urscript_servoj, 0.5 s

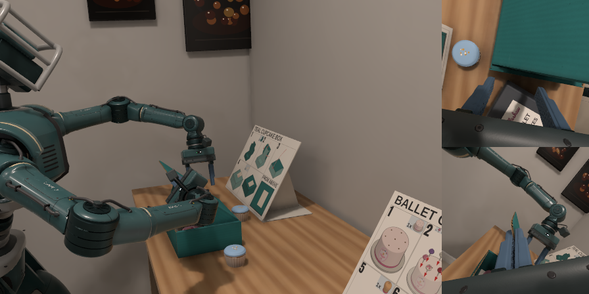R joints 65 50 -81 88 -2 64 25, 451 -82 233, -17 98 13, 65 2 76, 2. L joints 98 30 -108 70 116 -68 -55, 573 136 137, 1 -31 -95, -100 -2 -1, 64. Torso joints 381. Base. Camera 304 -1184 557, 25 95 -21, 96 -26 -5
servoj([1.1292, 0.8728, -1.4063, 1.5432, -0.0400, 1.1125, 0.4325]) # right
rq_move(250) # right
servoj([1.7068, 0.5243, -1.8860, 1.2280, 2.0254, -1.1846, -0.9639]) # left
rq_move(106) # left
set_torso([0.381])
set_base([0.000, 0.000, 0.0000])

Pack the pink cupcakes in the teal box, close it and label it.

servoj([1.0832, 0.8687, -1.3466, 1.5356, -0.1460, 1.1445, 0.1603]) # right
rq_move(246) # right
set_base([0.000, 0.000, 0.0001])
